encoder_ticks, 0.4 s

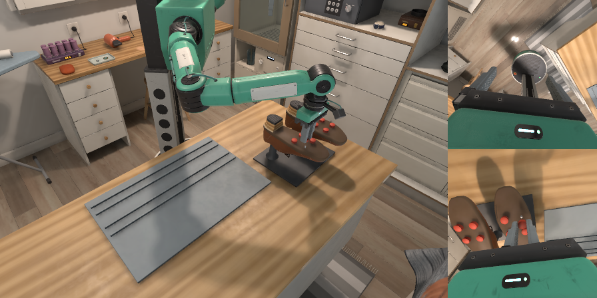R joints 77 74 -67 80 -95 100 44, 554 -606 195, 0 0 -100, -63 -78 0, 19. L joints 121 45 -89 119 -59 100 -104, 416 184 371, 0 0 -100, 0 -100 0, 110. Torso joints 634. Base. Camera 375 -1391 797, -9 75 -65, 99 12 0
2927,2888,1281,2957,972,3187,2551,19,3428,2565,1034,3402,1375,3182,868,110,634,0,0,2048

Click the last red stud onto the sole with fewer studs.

2907,2882,1275,2946,968,3160,2545,10,3429,2565,1034,3402,1375,3182,869,110,634,0,0,2048
